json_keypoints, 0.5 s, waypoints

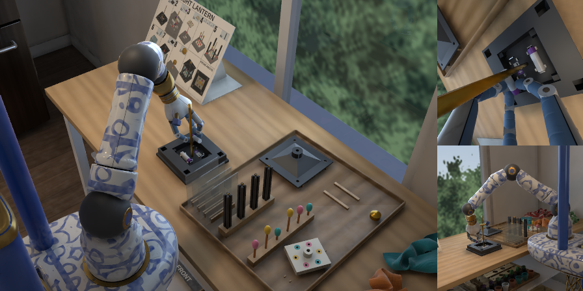R 494 286 68, 28 -36 -89, -39 80 -45, 15, tips 0 -14 146, 16 9 147, -12 6 146. Base. Camera -173 -707 1135, 45 58 -68, 79 -61 0
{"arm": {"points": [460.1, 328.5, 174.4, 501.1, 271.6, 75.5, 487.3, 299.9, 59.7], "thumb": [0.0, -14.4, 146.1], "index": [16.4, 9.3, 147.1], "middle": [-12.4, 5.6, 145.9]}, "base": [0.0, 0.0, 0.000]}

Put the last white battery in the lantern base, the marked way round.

{"arm": {"points": [457.5, 324.5, 168.5, 496.1, 273.2, 66.6, 488.3, 289.4, 57.5], "thumb": [0.0, -13.4, 145.9], "index": [11.0, 6.0, 144.9], "middle": [-9.2, 5.3, 144.7]}, "base": [0.0, -0.1, 0.000]}
